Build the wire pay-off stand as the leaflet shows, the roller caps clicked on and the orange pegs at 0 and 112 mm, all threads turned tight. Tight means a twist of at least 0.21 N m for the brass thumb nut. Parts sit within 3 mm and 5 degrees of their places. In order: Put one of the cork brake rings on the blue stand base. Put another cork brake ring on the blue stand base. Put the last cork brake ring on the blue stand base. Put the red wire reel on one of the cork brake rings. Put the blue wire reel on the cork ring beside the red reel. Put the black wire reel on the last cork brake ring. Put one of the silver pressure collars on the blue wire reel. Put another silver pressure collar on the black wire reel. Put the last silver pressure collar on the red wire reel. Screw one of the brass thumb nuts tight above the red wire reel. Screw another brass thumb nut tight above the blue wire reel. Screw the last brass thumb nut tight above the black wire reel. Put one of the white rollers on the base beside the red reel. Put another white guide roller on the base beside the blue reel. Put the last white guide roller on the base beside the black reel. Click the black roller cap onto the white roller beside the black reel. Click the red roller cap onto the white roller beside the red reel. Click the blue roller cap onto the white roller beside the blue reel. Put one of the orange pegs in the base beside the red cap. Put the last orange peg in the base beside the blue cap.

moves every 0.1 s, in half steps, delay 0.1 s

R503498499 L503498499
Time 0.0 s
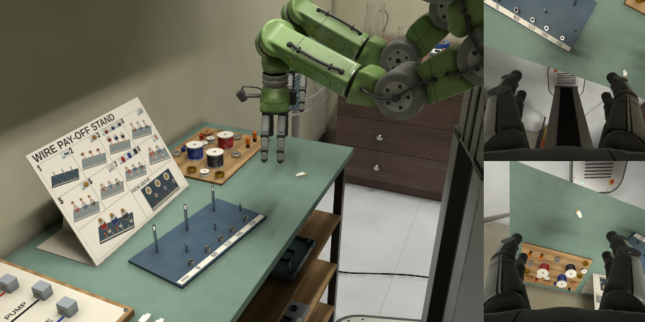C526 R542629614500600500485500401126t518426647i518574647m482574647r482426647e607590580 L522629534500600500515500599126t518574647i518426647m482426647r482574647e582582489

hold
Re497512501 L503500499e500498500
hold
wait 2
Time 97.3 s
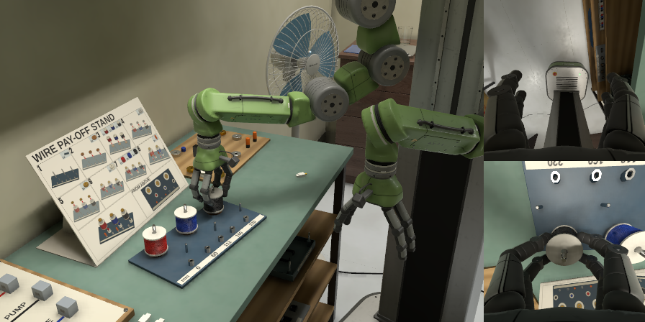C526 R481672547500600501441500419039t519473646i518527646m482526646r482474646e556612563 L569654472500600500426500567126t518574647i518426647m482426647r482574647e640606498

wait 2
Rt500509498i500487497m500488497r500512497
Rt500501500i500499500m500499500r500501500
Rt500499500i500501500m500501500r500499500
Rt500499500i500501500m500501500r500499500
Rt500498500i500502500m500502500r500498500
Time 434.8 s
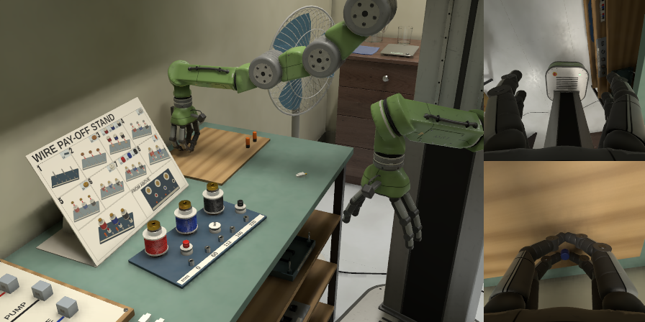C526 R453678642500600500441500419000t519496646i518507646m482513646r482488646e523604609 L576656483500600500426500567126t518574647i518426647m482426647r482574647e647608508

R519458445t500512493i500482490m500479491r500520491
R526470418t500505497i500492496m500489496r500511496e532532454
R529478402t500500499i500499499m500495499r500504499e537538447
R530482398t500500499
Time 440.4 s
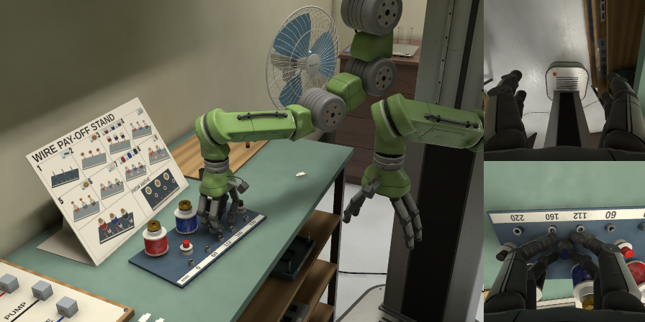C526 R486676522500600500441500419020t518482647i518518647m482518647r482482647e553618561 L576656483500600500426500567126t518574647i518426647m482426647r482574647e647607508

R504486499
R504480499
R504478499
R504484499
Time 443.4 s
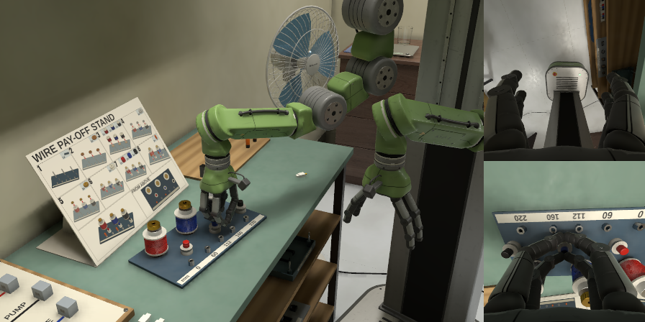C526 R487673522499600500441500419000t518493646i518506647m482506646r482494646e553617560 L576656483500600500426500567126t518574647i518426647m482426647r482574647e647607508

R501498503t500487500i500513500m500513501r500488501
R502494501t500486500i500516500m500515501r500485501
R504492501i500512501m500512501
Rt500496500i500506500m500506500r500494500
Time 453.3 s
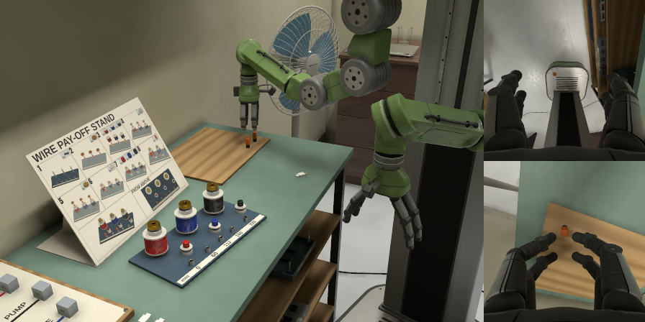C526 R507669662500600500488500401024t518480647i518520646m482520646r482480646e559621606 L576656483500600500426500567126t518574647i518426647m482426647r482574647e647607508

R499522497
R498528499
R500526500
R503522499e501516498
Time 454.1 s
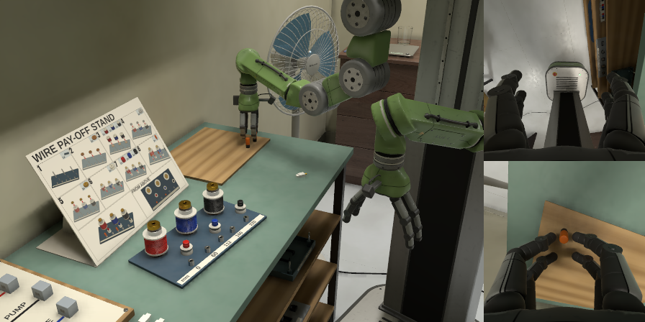C526 R507676661500600500488500401024t518480647i518520646m482520646r482480646e559625606 L576656483500600500426500567126t518574647i518426647m482426647r482574647e647608508

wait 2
Rt500505500i500496500m500496500r500504500
hold
Rt500505500i500495500r500504500
Rt500505500i500495500m500496500r500505500
Rt500505500i500495500m500496500
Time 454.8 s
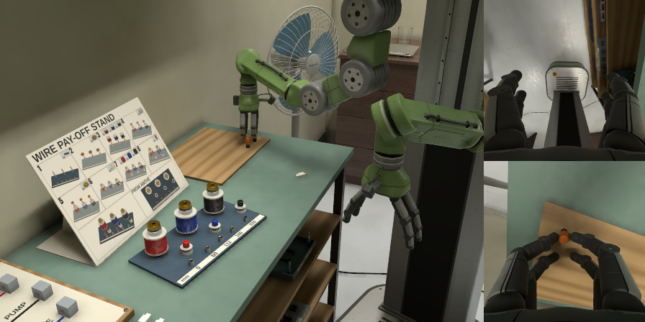C526 R507676661500600500488500401015t518485647i518516646m482517646r482484646e559625605 L576656483500600500426500567126t518574647i518426647m482426647r482574647e647608508

Rt500505500i500495500r500505500
Rt500500499i500500499m500496500r500505500
Ri500500499m500496500r500505500
Rm500496500r500505500
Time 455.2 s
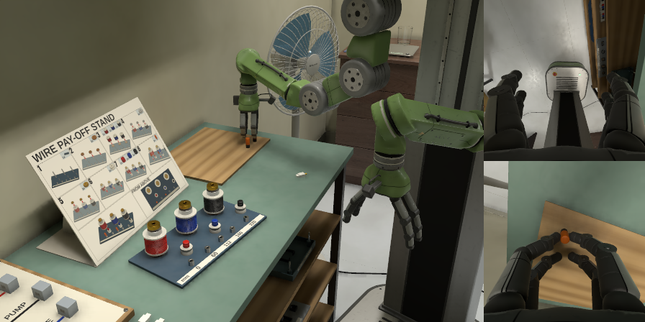C526 R507676661500600500488500401011t518488647i518515647m482513646r482489647e559625605 L576656483500600500426500567126t518574647i518426647m482426647r482574647e647608508

Rm500496500r500505500
Rm500496500r500504500
Rm500496500r500503500
Rm500498500r500501500
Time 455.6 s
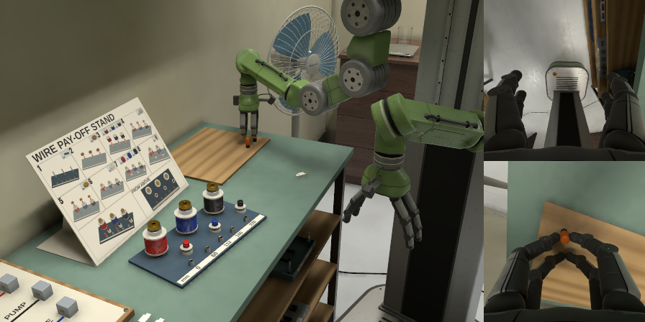C526 R507676661500600500488500401013t518487646i518515646m482508647r482494647e559625605 L576656483500600500426500567126t518574647i518426647m482426647r482574647e647608508

Rt500508497i500488496m500489495r500513494
Rt500516493i500477490m500478488r500523487
Rt500512495i500481492m500482490r500519489
R502492501t500512495r500518490
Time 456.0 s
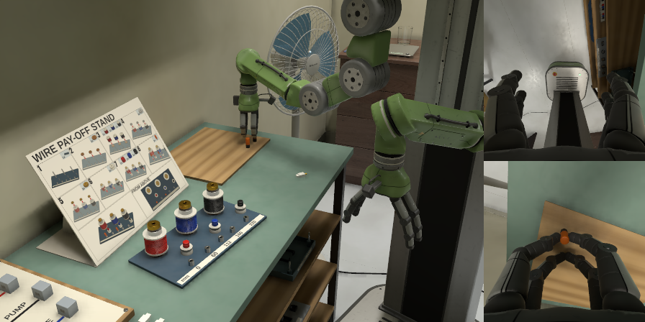C526 R507676661500600500488500401008t518489646i518513646m482506646r482496646e559625605 L576656483500600500426500567126t518574647i518426647m482426647r482574647e647608508

R502482501t500513495m500482491r500519490
R502472501t500513494i500482491m500481490
R503464499i500481491r500520489
R501452492t500514494i500480491m500480490
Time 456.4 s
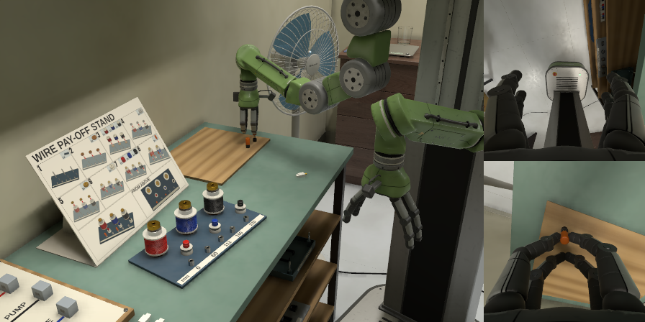C526 R507671662500600501488501401008t518489646i518513646m482506646r482496646e559623606 L576656483500600500426500567126t518574647i518426647m482426647r482574647e647608508

R498440476t500514493m500480489r500521488
R493446451t500516493i500478490m500478488r500523487
R489468420t500518491i500475487m500475485r500526484
R485484400t500520490i500472485m500472483r500528482
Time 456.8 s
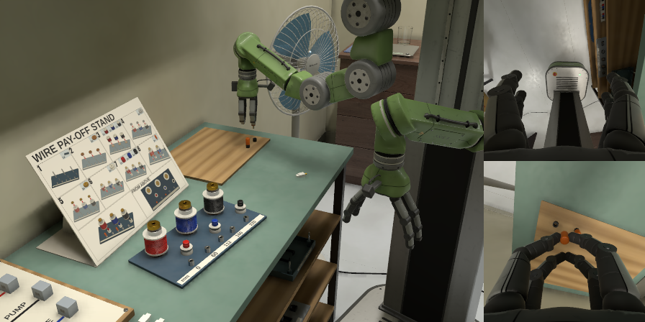C526 R506661654500600501488501401008t518489646i518513646m482506646r482496646e559620603 L576656483500600500426500567126t518574647i518426647m482426647r482574647e647608508

R482492391498498499500t500521488i500470483m500470481r500530480
R483496389
R483498389t500520489
R483496389
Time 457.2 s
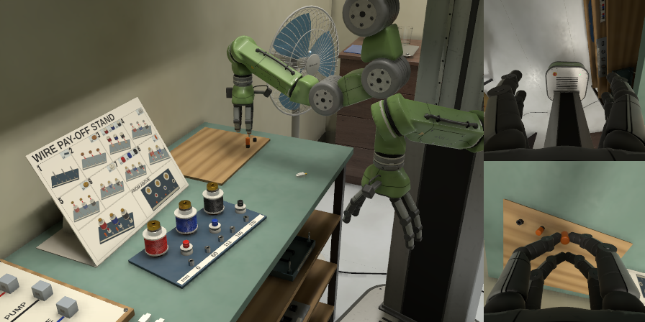C526 R502660631500600501489501401007t518490646i518513646m482506646r482496646e564619592 L576656483500600500426500567126t518574647i518426647m482426647r482574647e647608508

R483496389
R483496387498498499500
R483494387
R483494389
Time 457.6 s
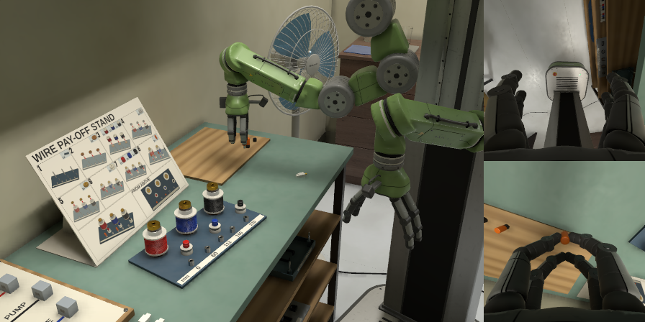C526 R497659604500600502490502401007t518490646i518513646m482506646r482496646e568617583 L576656483500600500426500567126t518574647i518426647m482426647r482574647e647608508

R483496389
R485496389
R485496389
R483496387497498501500
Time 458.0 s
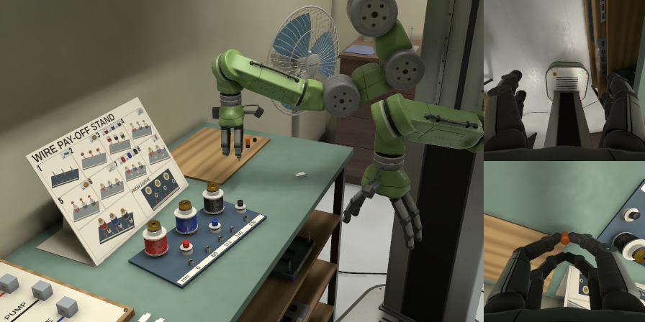C526 R494658583500600502490502401007t518490646i518513646m482506646r482496646e568615580 L576656483500600500426500567126t518574647i518426647m482426647r482574647e647608508

R483494389
R483494389
R483494389
R483494389e463494466 Le500498500
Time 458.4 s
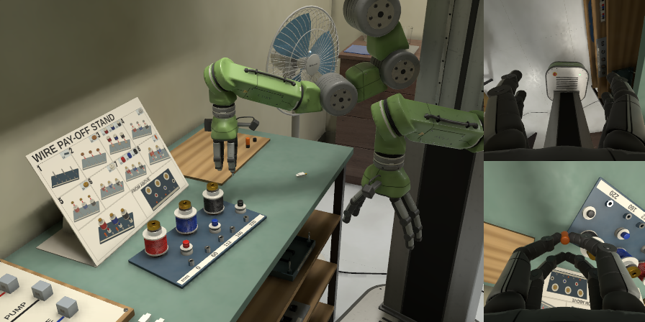C526 R489657556500600502490502400007t518490646i518513646m482506646r482496646e562612573 L576656483500600500426500567126t518574647i518426647m482426647r482574647e647608508

R480494390497498501500
R476494389
R474494390
R469494392
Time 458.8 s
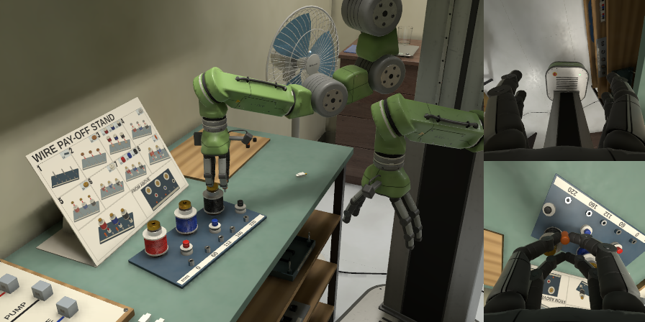C526 R485656536500600501491501400007t518490646i518513646m482506646r482496646e555610567 L576656483500600500426500567126t518574647i518426647m482426647r482574647e647608508

R464494393
R462494394497498501500
R457494397
R456496399
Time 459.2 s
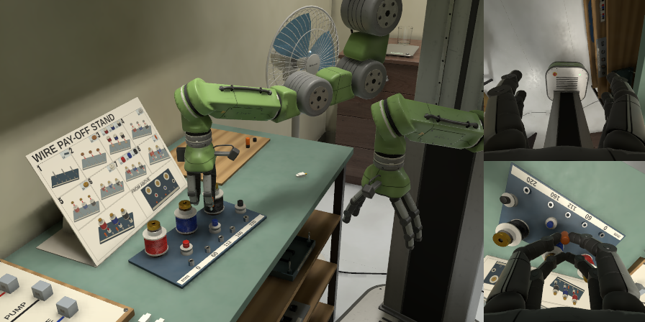C526 R475655510501600501492501400007t518490646i518513646m482506646r482496646e540602550 L576656483500600500426500567126t518574647i518426647m482426647r482574647e647608508

R459498404
R466508419
R475524443
R486538466
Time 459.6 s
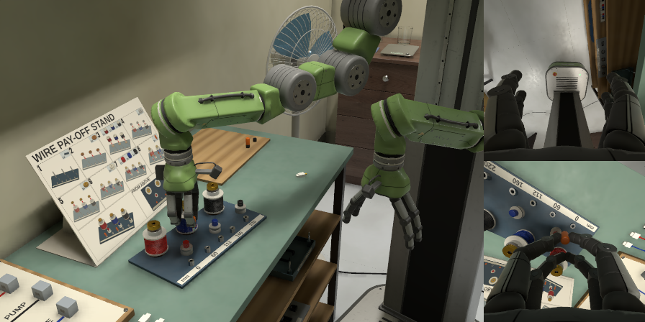C526 R467658493501600501492501400007t518490646i518513646m482506646r482496646e529594538 L576656483500600500426500567126t518574647i518426647m482426647r482574647e647608509

R493546483
R498546493
R501540498
R502526501
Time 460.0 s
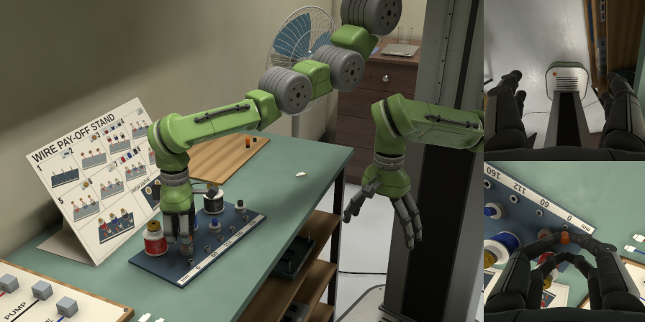C526 R466668491500600501492501400007t518490646i518513646m482506646r482496646e528596536 L576656483500600500426500567126t518574647i518426647m482426647r482574647e647608509

R502510501
hold
R502498501
hold
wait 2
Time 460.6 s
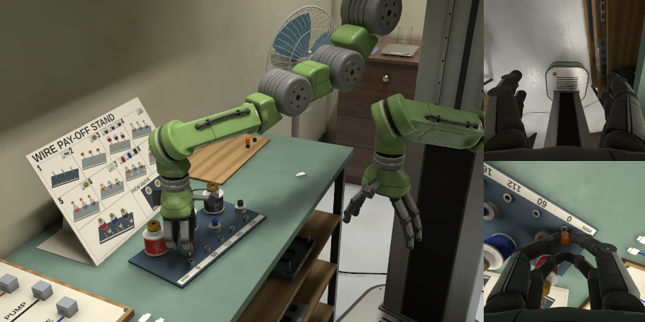C526 R466669490500600500492500400007t518490646i518513646m482506646r482496646e528597536 L576656483500600500426500567126t518574647i518426647m482426647r482574647e647608509

hold
R504506501
R506514502
R504514501
R504512501
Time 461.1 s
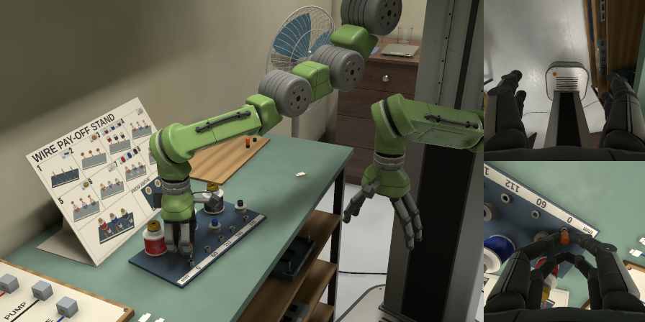C526 R466672490500600500492500400007t518490646i518513646m482506646r482496646e528598536 L576656483500600500426500567126t518574647i518426647m482426647r482574647e647608509

R504512501
R502512501
R502510501
R502508501
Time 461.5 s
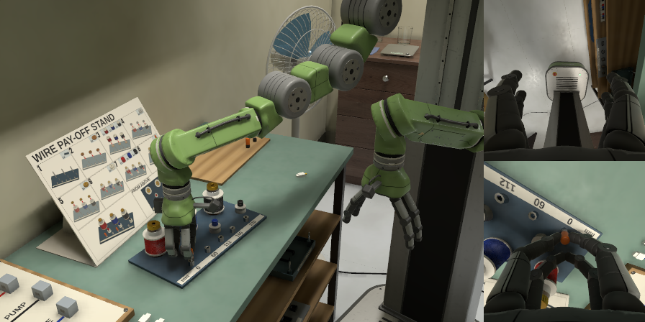C526 R466675490500600500492500400007t518490646i518513646m482506646r482496646e528598536 L576656483500600500426500567126t518574647i518426647m482426647r482574647e647608509

R504508501
R504508501
R502506501
hold
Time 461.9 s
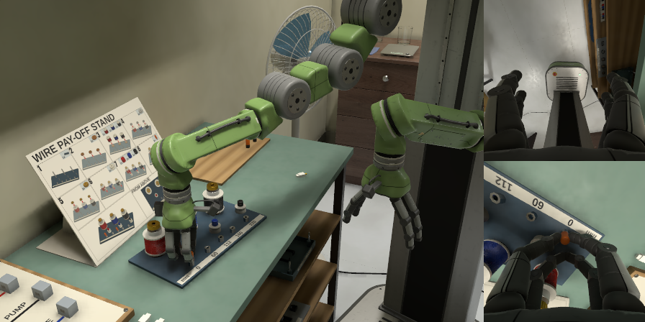C526 R466677490500600500492500400007t519490646i518513646m482506646r482496646e527599536 L576656483500600500426500567126t518574647i518426647m482426647r482574647e647608509

hold
hold
Rt500510495i500484493m500484492r500516491
R504500501500500500500t500501500i500499500m500499500r500501500
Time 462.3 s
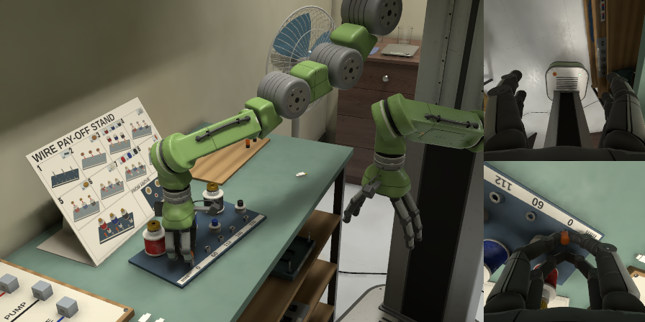C526 R466677490500600500492500400007t519489646i518513646m482506646r482496646e527598536 L576656483500600500426500567126t518574647i518426647m482426647r482574647e647608508

Rt500499500i500501500m500501500r500499500
Rt500499500i500502500m500501500r500499500
Rt500498499m500501499r500499499
Rt500498500i500502500m500502500r500498500
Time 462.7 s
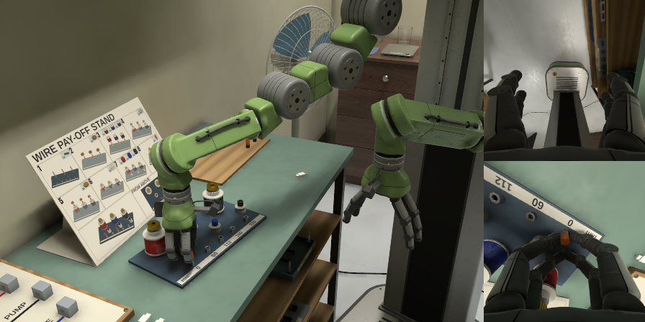C526 R466677490500600500492500400012t519487646i518515646m482508646r482494647e527599536 L576656483500600500426500567126t518574647i518426647m482426647r482574647e647608508

Rt500492500i500508500m500510500r500489500
Rm500510500r500487500
Rt500496500i500504500m500509500
Ri500500501
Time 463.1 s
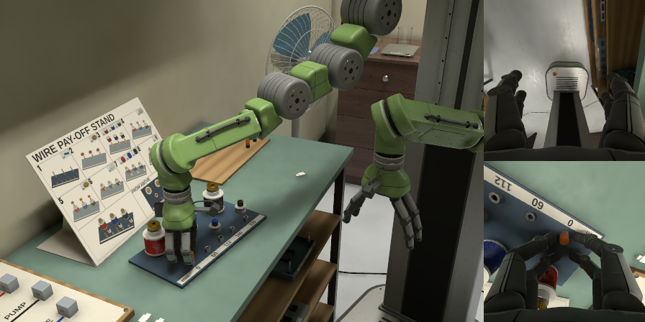C526 R466677490500600500492500400026t519480646i518521646m482517646r482484646e527599536 L576656483500600500426500567126t518574647i518426647m482426647r482574647e647608509

R502494501
R502486501
R504462501t500500501i500499500
R504434501
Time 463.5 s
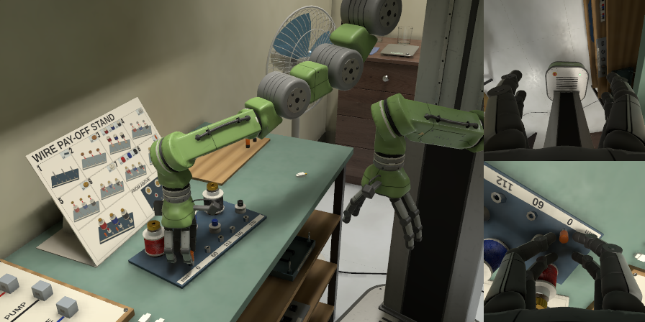C526 R466675490500600500492500400025t519480646i518521647m482520646r482480646e527598536 L576656483500600500426500567126t518574647i518426647m482426647r482574647e647608509

R504414508e506482508
R507406517e506484513
R510422539501498498500
R516452566
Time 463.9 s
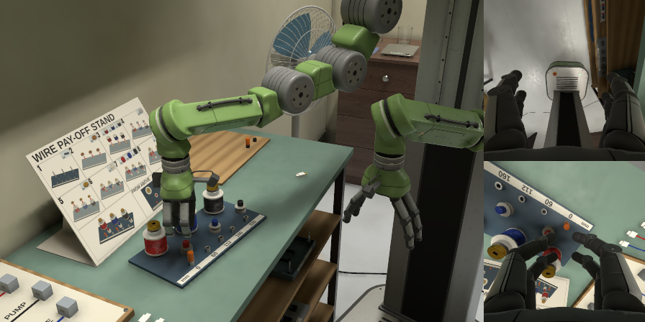C526 R467657493499600500492500400025t519480647i518520647m482520646r482480646e529596538 L576656483500600500426500567126t518574647i518426647m482426647r482574647e647607509

R522480590
R524496603
R526506610501498498500
R526510610
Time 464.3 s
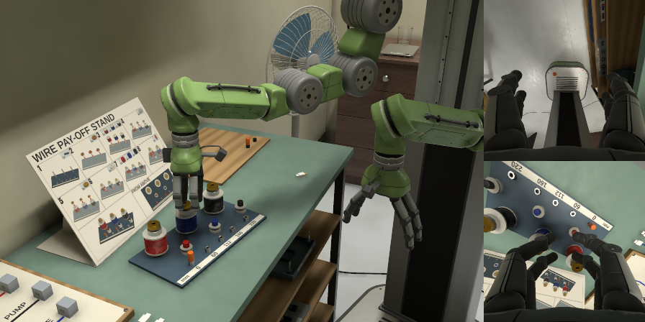C526 R471653512499600499493499400025t519480647i518520647m482520646r482480646e536601549 L576656483500600500426500567126t518574647i518426647m482426647r482574647e647607509

R527510608
R525510608
R524510609
R527508608
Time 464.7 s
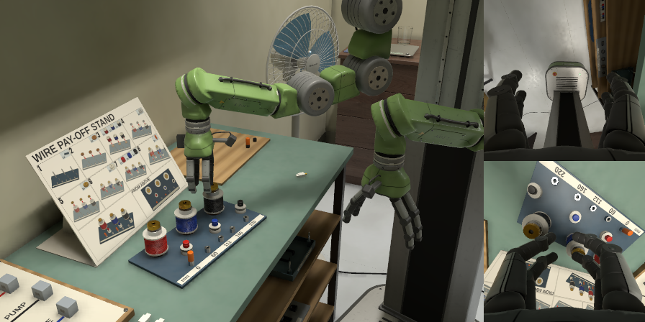C526 R476655535499600499494499400025t519480647i518520647m482520646r482480646e546607562 L576656483500600500426500567126t518574647i518426647m482426647r482574647e647607508

R527508608503498499500
R527508608
R526510610
R527510608
